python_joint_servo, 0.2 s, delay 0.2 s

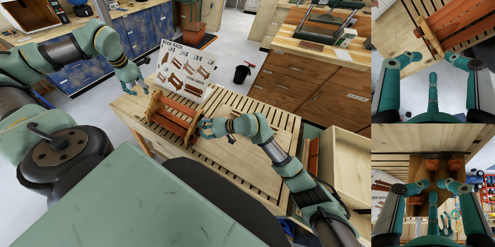R joints 49 10 -64 102 -140 79 81, 415 172 100, -1 72 -70, -87 34 36, 19, tips 0 -18 146, 15 9 146, -15 9 146. L joints 80 96 -71 122 -122 99 -93, 358 490 231, 27 0 -96, 1 -100 0, 50, tips 0 33 147, 29 -16 147, -28 -16 147. Torso joints 488. Base. Camera 85 45 614, 48 33 -81, 57 -82 0
right.servo_j([0.848, 0.167, -1.110, 1.784, -2.438, 1.386, 1.421])
right.gripper.move(0.019)
right.move_thumb(0.000, -0.018, 0.146)
right.move_index(0.015, 0.009, 0.146)
right.move_middle(-0.015, 0.009, 0.146)
left.servo_j([1.393, 1.680, -1.242, 2.135, -2.132, 1.734, -1.626])
left.gripper.move(0.050)
left.move_thumb(0.000, 0.033, 0.147)
left.move_index(0.029, -0.016, 0.147)
left.move_middle(-0.028, -0.016, 0.147)
torso.move(0.488)
base.move(0.000, 0.000, 0.000)

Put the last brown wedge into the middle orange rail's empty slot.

right.servo_j([0.888, 0.187, -1.089, 1.833, -2.419, 1.431, 1.443])
right.move_thumb(0.000, -0.017, 0.146)
right.move_index(0.014, 0.008, 0.146)
left.gripper.move(0.049)
left.move_middle(-0.028, -0.017, 0.147)
